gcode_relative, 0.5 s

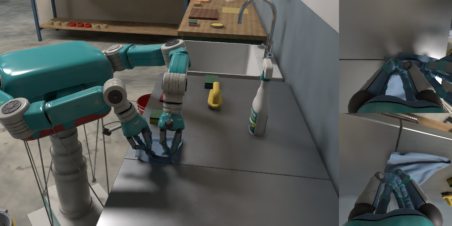R 572 87 47, 25 33 -91, -23 93 28, 0, tips 0 -3 120, 10 0 128, 0 6 124, -4 0 126. L 629 134 45, 24 -25 -94, -2 -97 26, 0, tips 0 2 123, 5 0 127, 0 -7 123, -7 0 124. Camera 1265 -362 653, -68 53 -50, 60 80 2

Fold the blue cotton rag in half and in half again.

T1 G91 G1 X-0.4 Y0.0 Z7.5
T2 G91 G1 X0.3 Y-0.2 Z8.0
